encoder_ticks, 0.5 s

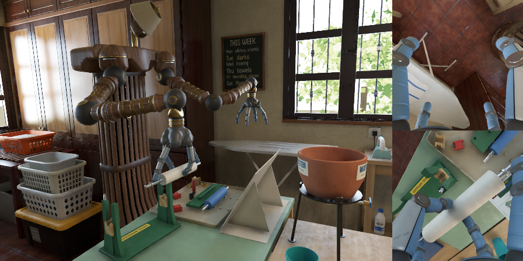R joints 67 68 -79 88 68 -100 21, 690 -525 255, -1 0 -100, 100 -7 -1, 36, tips 0 -27 177, 132 0 168, 0 28 178, -132 0 168. L joints -14 66 75 100 -67 -108 13, 607 564 299, 0 0 -100, 4 -100 0, 195, tips 0 110 179, 110 0 179, 0 -110 179, -110 0 179. Torso joints 521. Base. Camera 1314 -1426 596, -50 85 -17, 86 51 -4
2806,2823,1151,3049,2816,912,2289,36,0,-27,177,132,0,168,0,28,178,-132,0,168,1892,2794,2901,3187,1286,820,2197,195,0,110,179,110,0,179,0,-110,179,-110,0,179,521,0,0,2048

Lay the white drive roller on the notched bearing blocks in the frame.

2932,2872,1143,3088,2872,907,2236,21,0,6,155,125,0,173,0,-20,140,-125,0,172,1893,2794,2900,3186,1286,821,2197,195,0,110,179,110,0,179,0,-110,179,-110,0,179,520,0,0,2048
